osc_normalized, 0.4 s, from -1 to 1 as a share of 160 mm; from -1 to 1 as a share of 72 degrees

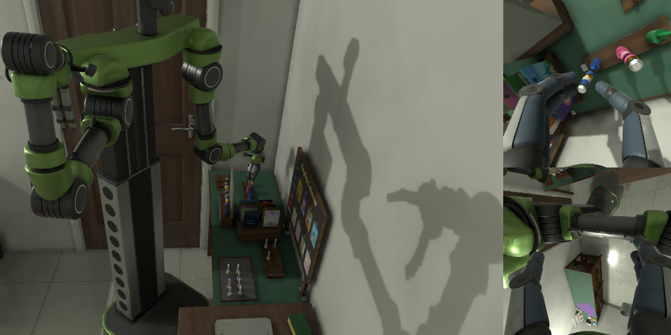R 188 -404 1703, -23 36 -90, 56 -71 -42, 126, tips 0 -75 146, 12 74 147, -12 74 147. L 136 611 886, 2 -24 -97, -11 96 -24, 27, tips 0 21 146, 12 -23 146, -12 -23 146. Base. Camera 1021 -940 2165, -42 71 -56, 83 55 9

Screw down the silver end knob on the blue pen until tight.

[0.000, 0.000, 0.000, 0.000, 0.000, 0.000, -1.00, 0.000, 0.000, 0.000, 0.000, 0.000, 0.000, 0.000, 0.000, 0.000, 0.001, 0.001, 0.062, 0.000, 0.000, 0.000, 0.60, 0.000, -0.032, 0.000, 0.000, 0.034, -0.003, 0.000, 0.035, -0.002, 0.000, 0.000, 0.000]
